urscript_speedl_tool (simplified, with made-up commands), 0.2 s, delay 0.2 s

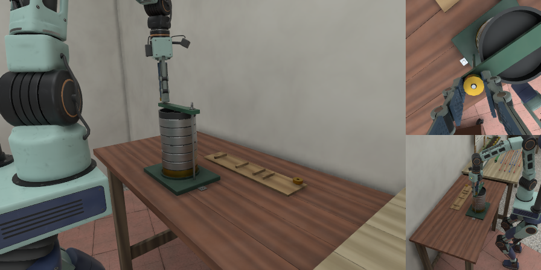R -134 101 870, 1 100 1, 28 0 -96, 28. Base. Camera 373, -1 27 96, 100 2 0

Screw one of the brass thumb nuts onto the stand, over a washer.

speedl(in_tool([0.002, 0.004, 0.000, 0.02, 0.01, 2.04]), a=5)
rq_move(254)
set_base([0.000, 0.000, 0.00])
